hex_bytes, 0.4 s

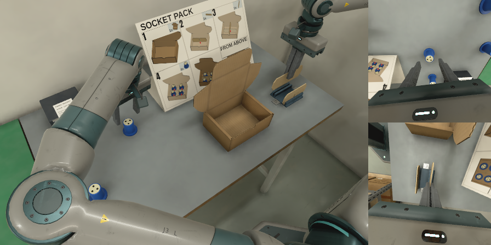R 368 605 706, 0 100 0, -57 0 82, 2. L -174 612 524, -17 97 20, -75 0 -66, 61. Base. Camera 694, 0 78 63, 100 0 0

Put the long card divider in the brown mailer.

B705F06A1800800800FF880080080080080080086F800800800
